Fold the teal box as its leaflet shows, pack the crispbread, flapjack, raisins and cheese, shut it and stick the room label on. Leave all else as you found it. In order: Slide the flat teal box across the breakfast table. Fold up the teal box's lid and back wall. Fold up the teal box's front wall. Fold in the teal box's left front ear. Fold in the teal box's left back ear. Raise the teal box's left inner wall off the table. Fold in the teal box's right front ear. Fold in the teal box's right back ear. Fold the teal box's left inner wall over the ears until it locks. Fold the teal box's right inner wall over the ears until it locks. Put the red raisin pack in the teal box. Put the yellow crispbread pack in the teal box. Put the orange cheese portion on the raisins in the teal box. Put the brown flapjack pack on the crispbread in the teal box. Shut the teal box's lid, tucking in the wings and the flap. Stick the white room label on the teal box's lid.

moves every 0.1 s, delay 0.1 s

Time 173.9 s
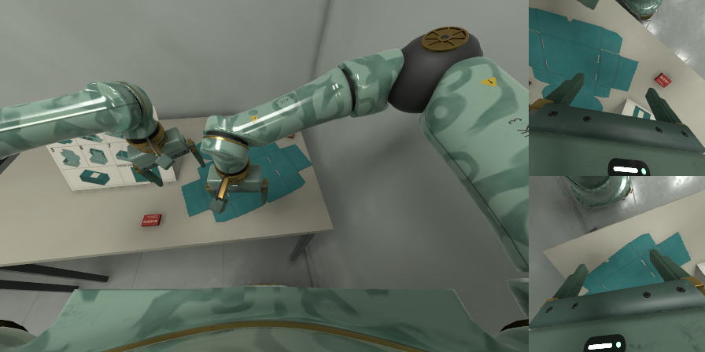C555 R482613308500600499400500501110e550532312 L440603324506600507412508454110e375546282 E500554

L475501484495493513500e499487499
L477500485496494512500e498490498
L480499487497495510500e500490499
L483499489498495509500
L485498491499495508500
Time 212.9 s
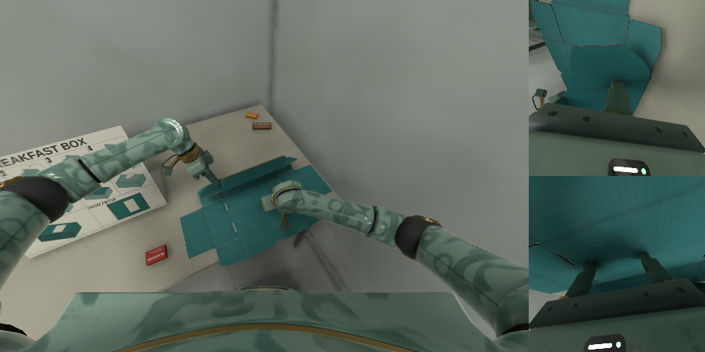C555 R507658331486590541406501465080e581601280 L454636339540590483470530591000e393576290 E500554

R498508500485500497500 L443494501503499502500
R498508500485499497500 L444495492504499503500
R498508500485499497500 L452496479504499505500
R499508500485500497500 L465498469504498506500
R499508500485500497500 L489504459503498506500
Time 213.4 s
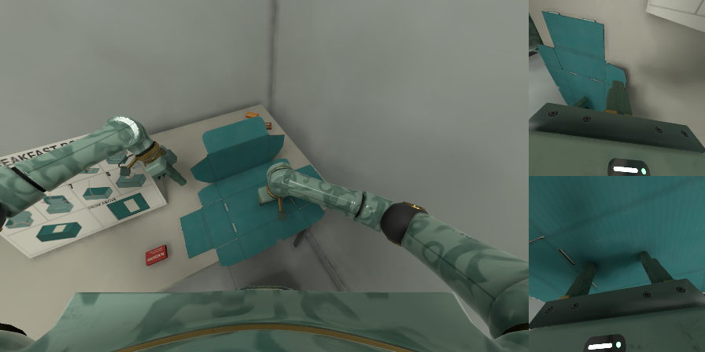C555 R507658331494598518406501465080e574597286 L427633335535593490467523592000e379570278 E500554

R499507499485499497500 L514508456503498505500
R499507499485499497500 L531510458503498505500
R499507499486500497500 L540510463502498504540
R499507500486500498500 L546511472501499503540
R499507500486499498500 L551511480501499502540
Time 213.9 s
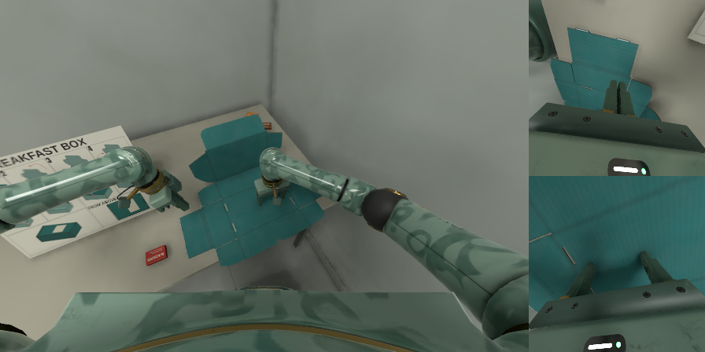C555 R507659331503600493406501465080e564593293 L438637314527596496462514591019e371568267 E500554

R499507499491499499500 L553511485501498502540
R499508499 L554511485501498502540
L554511485501498502527
L552511485502498501500
L546511487506499501500
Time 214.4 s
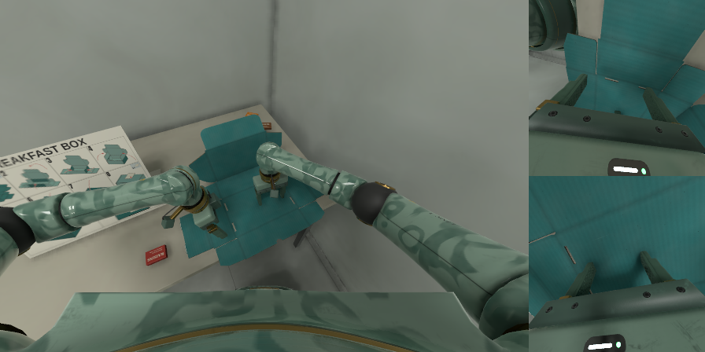C555 R506658331507598484406501465080e557590295 L465643305523597500458510590100e384580277 E500554

L541511488511500501500
L536510490515502501500
L533510491518502500500
L531510492520502500500
L528509493519502500500
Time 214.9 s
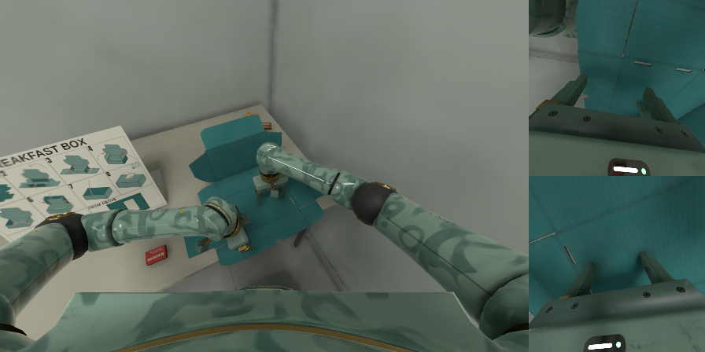C555 R506658331507598484406501465080e557590295 L486649299522594526460484590100e402596278 E500554

L518505496512502500500
hold
L500501501
hold
hold
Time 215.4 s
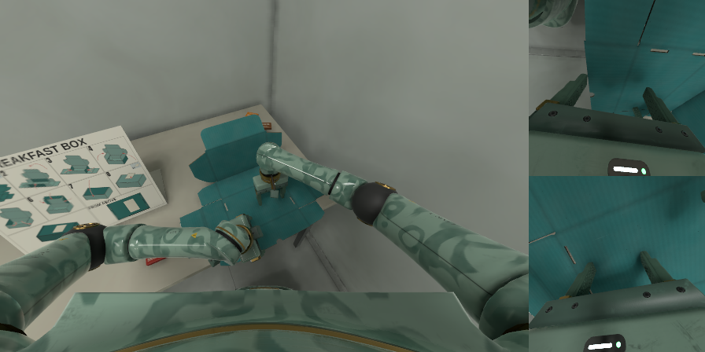C555 R506658331507598484406501465080e558590295 L491650298522591536461475589100e406600276 E500554

hold
L499501502
L498501503
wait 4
R499509499
R499510499
hold
hold
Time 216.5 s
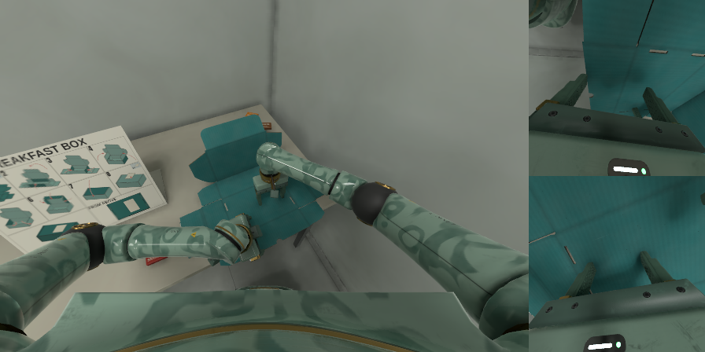C555 R506658331506598484406501465080e557590295 L491650298522591535461475589100e406600277 E500554

hold
L489481500498500497460
L478463501496499494460e469478503
L470456507496499493460e460468504
R499510499499500503500 L467461513495500493480
R499510499503500504500 L465465519495500494500
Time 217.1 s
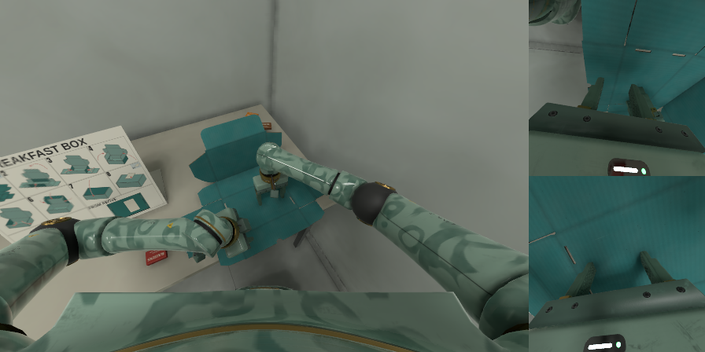C555 R506658331506599484406501465080e558591295 L482636299529590532459482589040e391589277 E500554

R499509499507499506500 L463466523495499494500
R499509498510499507500 L463468524495499493500
R500508498510499507500 L463469525495500493500
R500507498510499507500 L462469527496500493500
R500506498509500507500 L463472527496499493500
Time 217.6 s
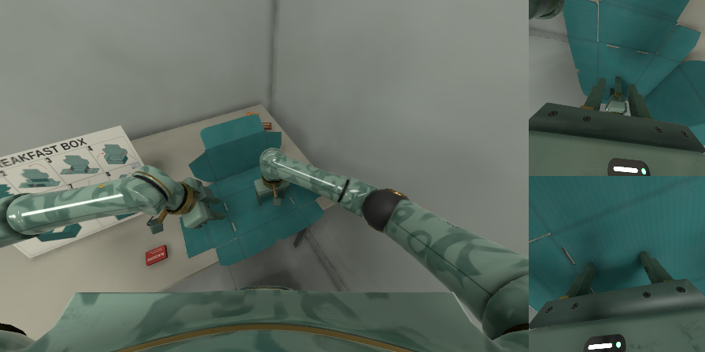C555 R506659331500600501406501465080e567594291 L463619310539589524457495590040e372567270 E500554

R500506497510500507500 L463479531495499493500
R501506497510500507500 L464486536495499493500
R501506497510500507500 L466495541495500493500
R501506497509500507500 L468501542496500494500
R501506497509501507500 L469506543496499494500
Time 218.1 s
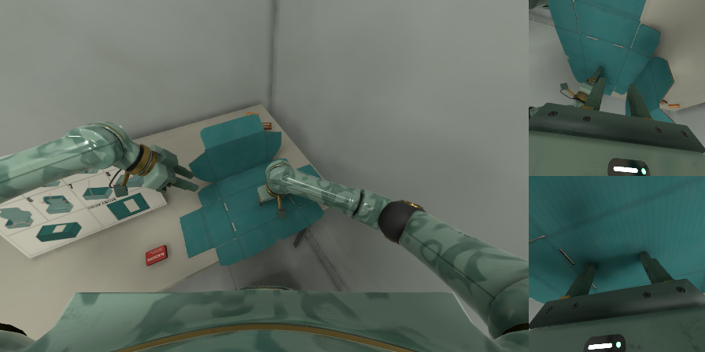C555 R506658331492597522407500463080e575598285 L444611328550585517457508590040e368560266 E500554

R501506497509501506500 L470507543496499494500
R501506497509501506500 L470508543496499494500
R501506497508500506500 L472507541496499495500
R501506497504501505500 L483505526497500497500
R501507497500501503500 L494503510499500499500
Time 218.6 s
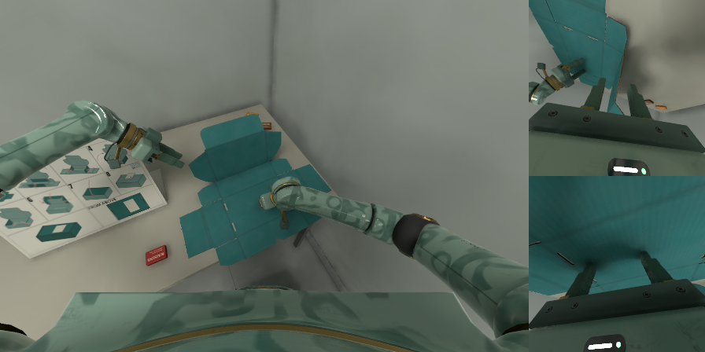C555 R506658331484590541407500463080e581601279 L429614349559580511457520588040e375564275 E500554

hold
hold
hold
hold
L501500500
hold
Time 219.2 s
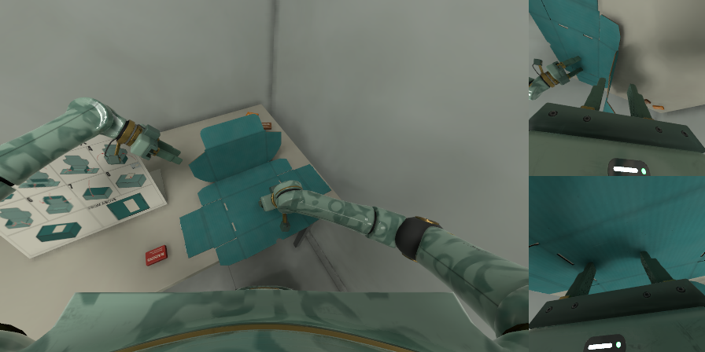C555 R506658331484589542407500463080e581601279 L429615350559580511457520588040e375564275 E500554

hold
R501508497 L501500500
R501510497
R501512498
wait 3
R501513497 L513513501502500501500
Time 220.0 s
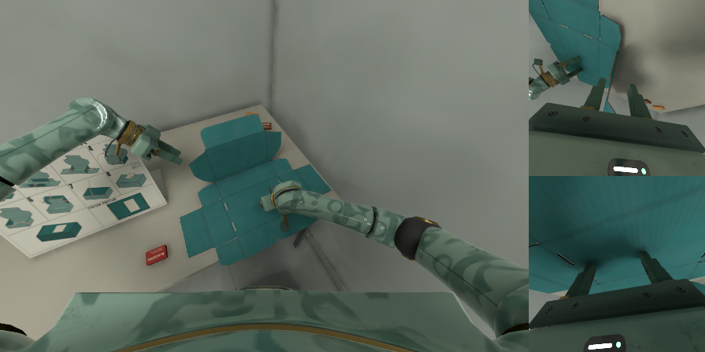C555 R506658331484589542407501463080e581601279 L429615350559580511457520588040e375564275 E500554

L524526500504500503500
L527530501
L520524503
L511514503
hold
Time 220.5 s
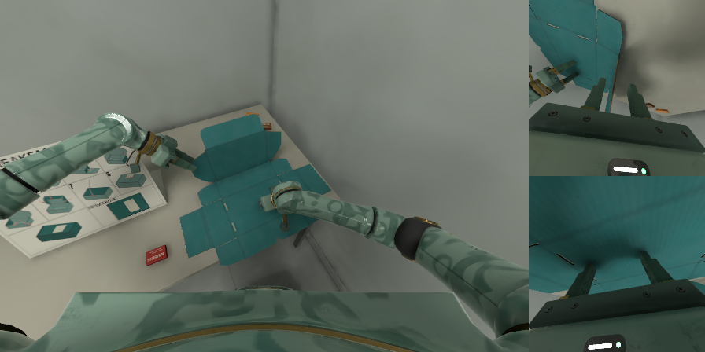C555 R506658331484589542407501463080e581601279 L439626350557581513457516589040e379571278 E500554

hold
L500500501500500500460
hold
hold
hold
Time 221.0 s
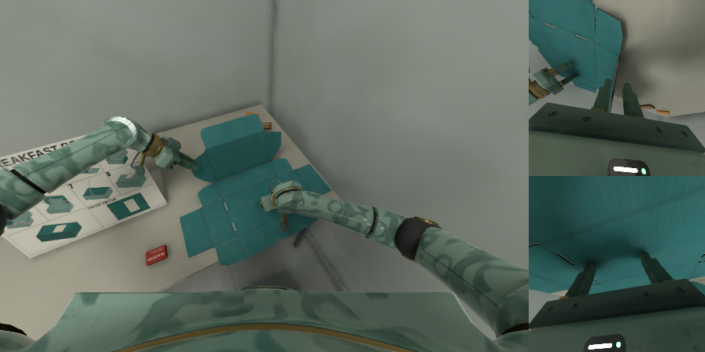C555 R506658331484589542407501463080e581601279 L439626351557581514457516589003e379571278 E500554

hold
hold
L502496497503500501500
L504492492506500503500
L505489490507500503500
L506490490507501503500
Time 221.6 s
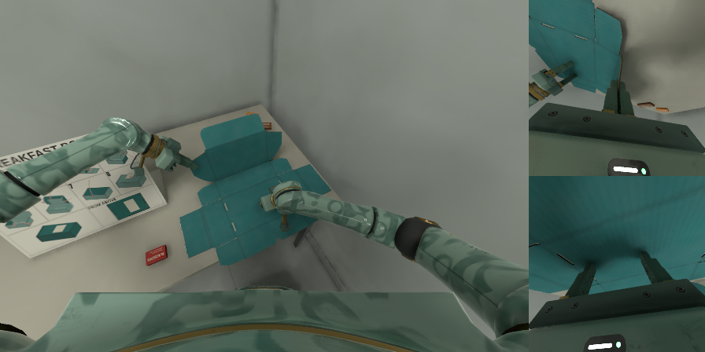C555 R506658331484589542407501463080e581601279 L440625349555582518456510589002e377570275 E500554

L506491489507501503500
L506491489507501503500
L506492488506501503500
L506492488506501503500
L507493487506501503500
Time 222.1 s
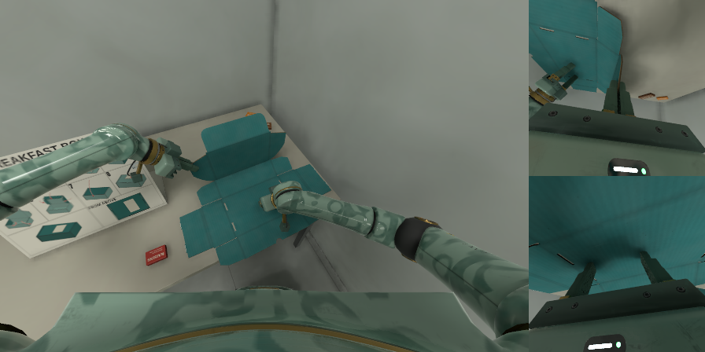C555 R506658331484589542407501463080e581601279 L443620343549582531456492589002e371566268 E500554

L507494487506501503500
L507494487507501503500
L507495487506501503500
L508496486506501504500
L508496486506501504500
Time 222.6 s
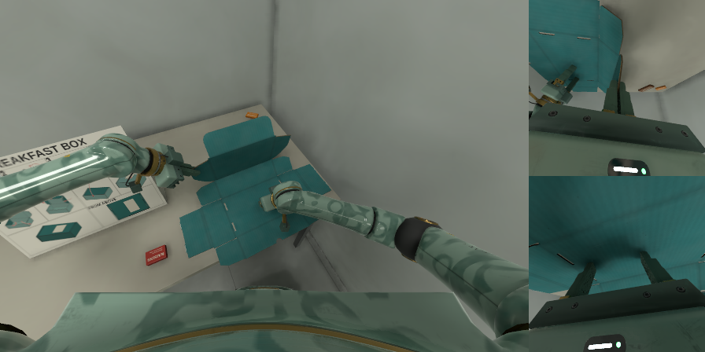C555 R506658331484589542407501463080e581601279 L446617336543579543457477587002e369565264 E500554

L508497485506501504500
L508498485506501503500
R501513498 L508499485506501503500
L509499486505501503500
L509500485506501504500
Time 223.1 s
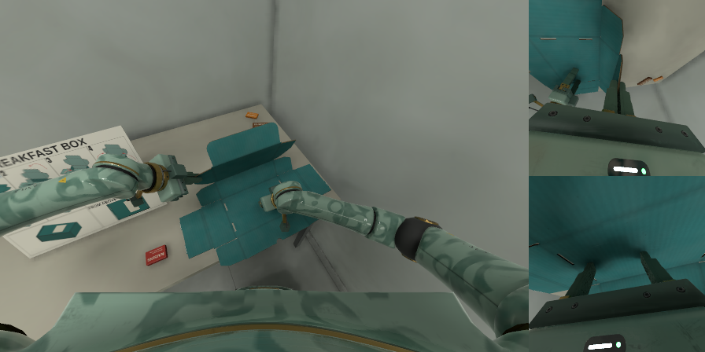C555 R506658331484589542407501463080e581601279 L449616329537575554459461582002e368567260 E500554

L509501485506501504500
L509502485505501504500
L509502486505501503500
L507502490
hold
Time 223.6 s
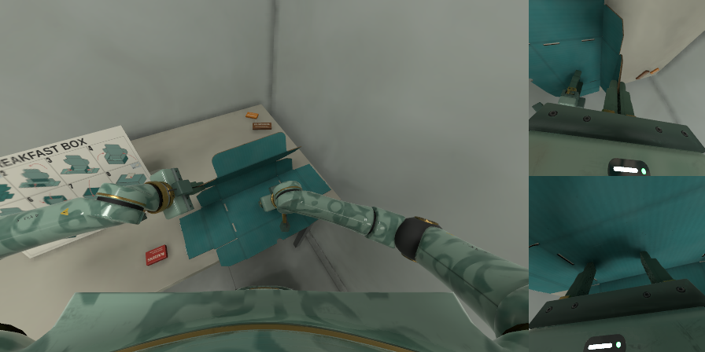C555 R506658331484589542407501463080e581601279 L453616322532570564461448576002e369571257 E500554

hold
hold
L502500500495501498500
L502498500492501497500
L502497500490501495500
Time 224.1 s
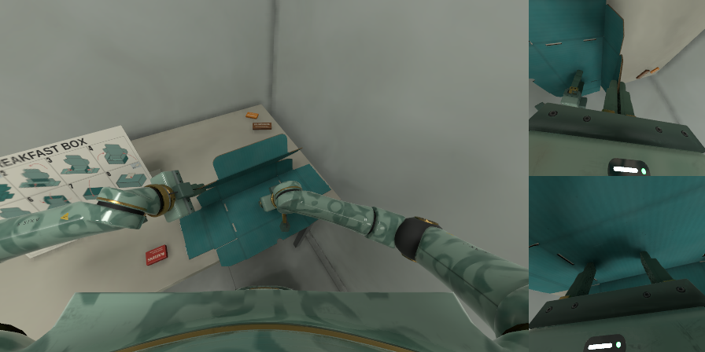C555 R506658331484589542407501463080e581601280 L453615322534571561461451578002e369570258 E500554

L502497500490501495500
L502498500488501494500
L502498500487501494500
L502499500486501493500
L503501499485501493500
